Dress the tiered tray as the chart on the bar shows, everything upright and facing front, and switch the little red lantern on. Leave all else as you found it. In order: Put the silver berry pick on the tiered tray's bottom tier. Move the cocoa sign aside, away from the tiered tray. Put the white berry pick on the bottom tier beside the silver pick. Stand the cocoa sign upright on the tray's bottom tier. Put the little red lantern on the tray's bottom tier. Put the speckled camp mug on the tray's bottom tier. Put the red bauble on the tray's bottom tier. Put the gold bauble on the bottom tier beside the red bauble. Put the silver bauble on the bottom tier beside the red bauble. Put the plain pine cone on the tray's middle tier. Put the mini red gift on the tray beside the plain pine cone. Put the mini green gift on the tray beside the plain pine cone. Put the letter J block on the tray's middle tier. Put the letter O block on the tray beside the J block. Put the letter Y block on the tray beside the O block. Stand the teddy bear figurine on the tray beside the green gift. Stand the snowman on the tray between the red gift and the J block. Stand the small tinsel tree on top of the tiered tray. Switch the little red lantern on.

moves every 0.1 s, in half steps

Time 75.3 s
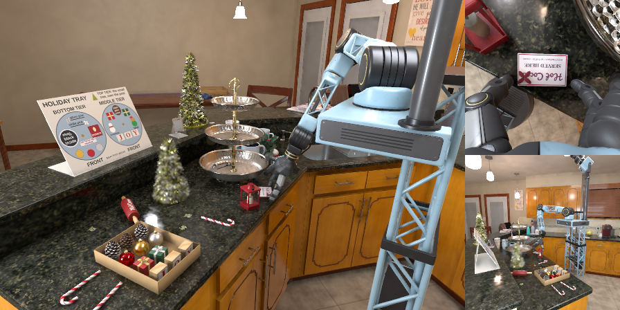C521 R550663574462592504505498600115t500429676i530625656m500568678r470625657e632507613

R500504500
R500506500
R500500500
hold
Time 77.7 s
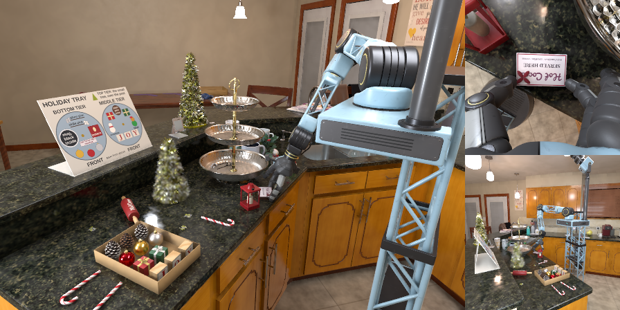C521 R550663574462592504505498600094t500438676i530611668m500556678r470612668e632507613

R507492496500502500500i500492505r500492505
R513486495500504500500i500492505m500479498r500492505
R517480494501504501500t500513500i500492505r500492505
R521474492501504501500
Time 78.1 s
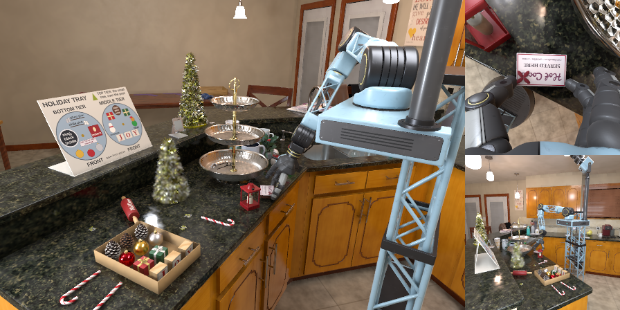C521 R552661573462592505507497600094t500438676i530603673m500556678r470603673e635505612

R522472491
R514482494501502499500
R504494498
hold
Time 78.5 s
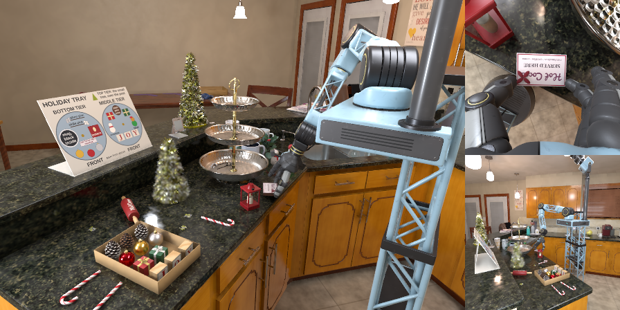C521 R555657572462592507509497600094t500438676i530599675m500556678r470600675e638502611

hold
R517480494503494494500
R531460491505488489500e467432491
R531446494509476481500e444402486
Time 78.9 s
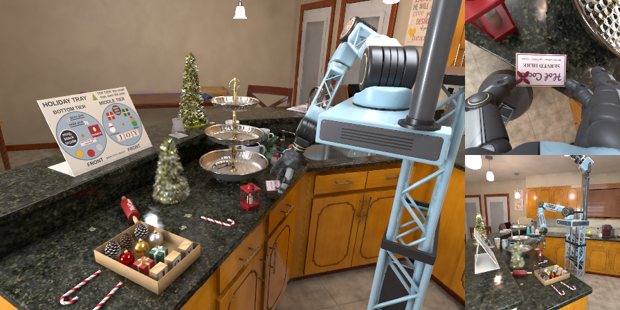C521 R559653571465594507505494600094t500438676i530599675m500555678r470600675e635495611

R525444499512464476500e420390479
R513444507513454471500e405392473
R503450511513450471500e400400469
R498460514515450473500e403420468
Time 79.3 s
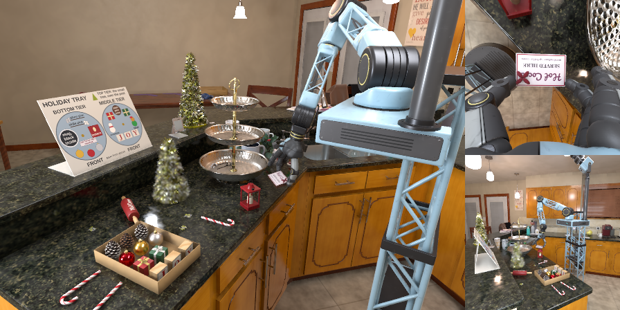C521 R563641573482598508469486594094t500437676i530599675m500555678r470600675e620475606

R496468516515450476500e393428464
R495476517515448476500e379434459
R492478520516446477500e374438452
R491484521516446480500
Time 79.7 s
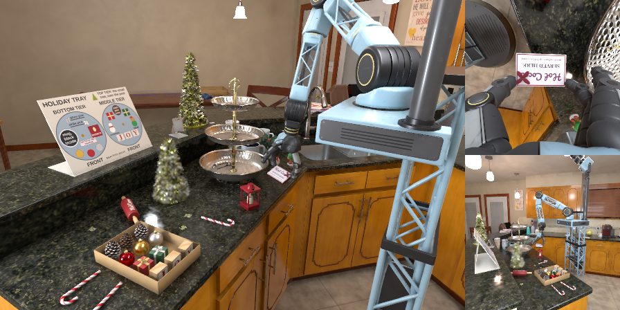C521 R562636577493599515435484574094t500437676i530599675m500555678r470600675e598461598

R494486524518446481500
R496492527517444483500
R495494528518444484500
R496498530519444485500e450496480
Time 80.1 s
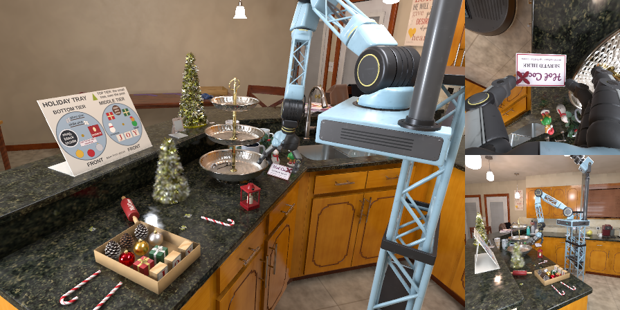C521 R561635583496597525410486540094t500437676i530599675m500555678r470600675e581456590

R497498533520444488500
R499500535520444491500
R499500535520444494500
R498498534521446498500
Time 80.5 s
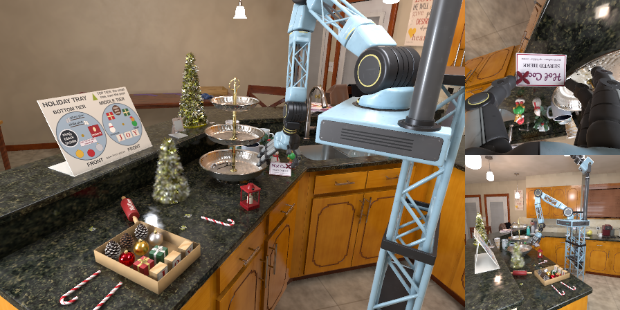C521 R560635591489593535401489499094t500437676i530599675m500555678r470600675e576457589

R497496535521446501500e527518521
R497492535523446505500
R494490536524446506500
R491484530526446511500
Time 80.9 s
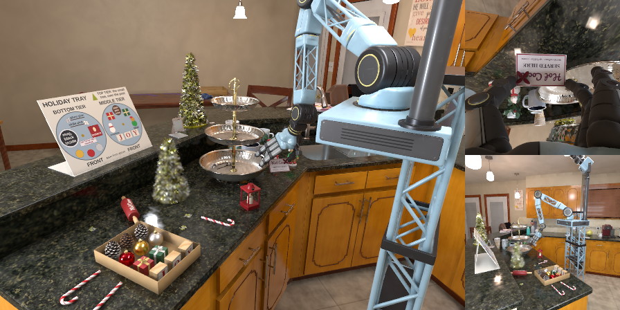C521 R559633597474588541407489464094t500437676i530599675m500555678r470600675e583460593

R486478526527448515500e564520531
R483472517529450519500e572526532
R480470512530454523500
R470470502535458527500
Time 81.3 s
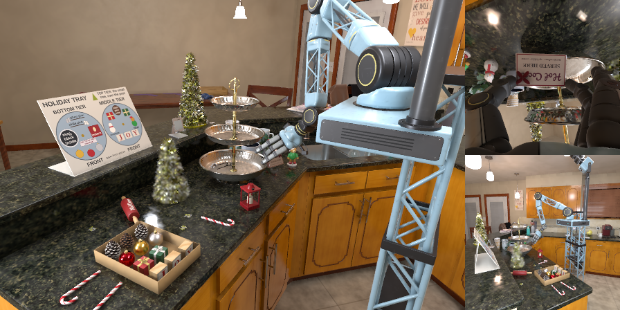C521 R554627601446572543431491428094t500437676i530599675m500555678r470599675e594464599

R462470497536460532500
R455480495533466535500
R450494500529472536500e532590542
R442512506525478535500e525606540
